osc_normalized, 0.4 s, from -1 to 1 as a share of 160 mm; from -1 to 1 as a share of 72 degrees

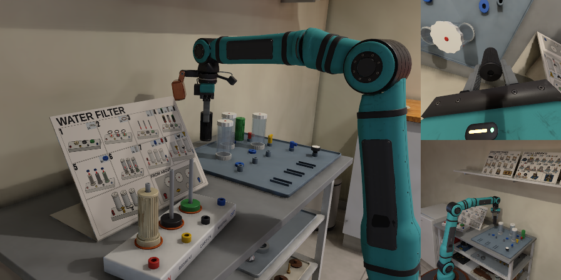R 722 -117 179, 0 0 -100, -57 82 0, 41. Camera 10 891 461, 54 -79 -28, -82 -57 4

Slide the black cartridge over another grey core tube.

[-0.265, 0.530, 0.334, -0.002, -0.002, 0.051, 0.34]
